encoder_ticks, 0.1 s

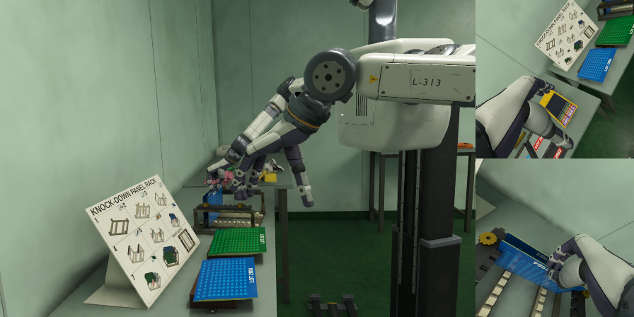R joints 48 93 -90 102 18 -31 93, 423 -586 975, 8 -6 -100, 86 -49 10, 1, tips 15 38 124, 24 53 125, 6 54 126, -10 43 56, -22 41 51. L joints 55 77 -51 116 96 -61 -17, 476 294 1174, 0 0 -100, -64 77 0, 96, tips 15 12 123, 21 -106 124, 4 -106 125, -13 -107 122, -28 -104 102. Torso joints 873. Base. Camera 678 834 1336, -24 -96 -16, -97 25 -5
2597,3105,1023,3208,2253,1698,3111,1,15,38,124,24,53,125,6,54,126,-10,43,56,-22,41,51,2671,2928,1465,3364,3135,1355,1857,96,15,12,123,21,-106,124,4,-106,125,-13,-107,122,-28,-104,102,873,0,0,2048

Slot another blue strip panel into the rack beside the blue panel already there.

2597,3106,1023,3208,2253,1698,3111,8,15,34,124,24,57,125,6,58,126,-10,43,56,-21,41,52,2671,2928,1465,3364,3134,1355,1857,96,15,12,123,21,-106,124,4,-106,125,-13,-107,122,-28,-104,102,873,0,0,2048
